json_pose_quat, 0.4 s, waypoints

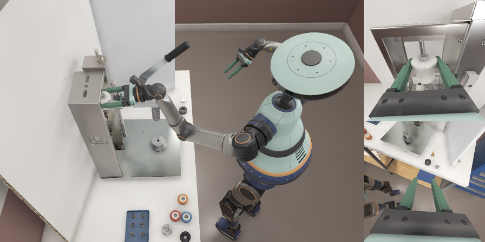R 433 -177 1112, 30 63 -71, 90 -44 0, 36. L 567 528 1398, 67 73 -13, 74 -67 4, 60. Camera -199 903 2372, 39 -43 -81, -73 -68 2
{"right": {"position": [0.433, -0.177, 1.112], "rotation": [0.202, -0.786, -0.490, -0.320], "gripper": 0.036}, "left": {"position": [0.567, 0.528, 1.398], "rotation": [0.255, -0.679, -0.318, -0.610], "gripper": 0.060}}

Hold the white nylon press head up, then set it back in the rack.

{"left": {"position": [0.613, 0.578, 1.399], "rotation": [0.255, -0.677, -0.316, -0.614], "gripper": 0.050}}
